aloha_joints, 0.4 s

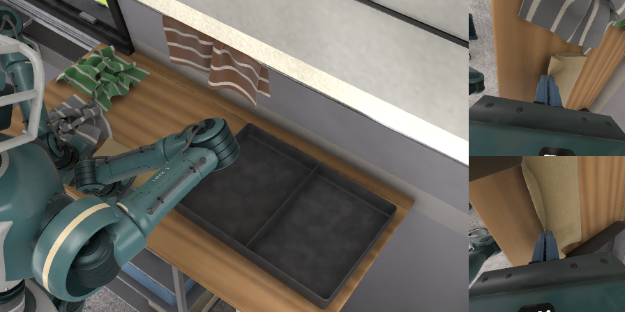R joints 96 8 -121 131 49 -83 44, 326 -24 29, 51 0 -86, 86 -2 51, 2. L joints 96 25 -128 141 38 -82 39, 324 106 27, 51 0 -86, 86 -1 51, 2. Torso joints 381. Base. Camera -255 -763 1290, 51 38 -78, 60 -80 0
[1.678, 0.430, -2.237, 2.468, 0.655, -1.429, 0.673, 0.02, 1.668, 0.131, -2.110, 2.279, 0.856, -1.450, 0.761, 0.02, 0.381, 0.000, 0.000, 0.000]

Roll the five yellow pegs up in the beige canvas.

[1.749, 0.482, -2.178, 2.438, 0.840, -1.324, 0.548, 0.01, 1.707, 0.198, -2.047, 2.255, 0.998, -1.370, 0.634, 0.02, 0.381, 0.000, 0.000, 0.000]
